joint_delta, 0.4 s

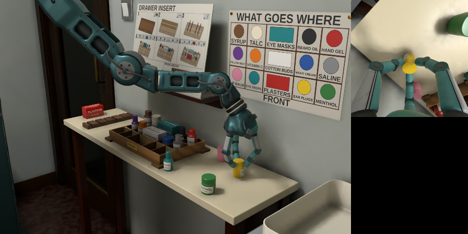R joints 30 38 50 -17 -51 -153, 553 -306 871, 0 0 -100, -63 78 0, 31, tips 0 -23 153, 20 12 153, -21 12 152. Torso joints 760. Base. Camera -54 -1131 1335, 41 86 -31, 90 -44 -1

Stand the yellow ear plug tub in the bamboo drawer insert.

R500492534506475491482t500512494i485491492m515492493 B500500500
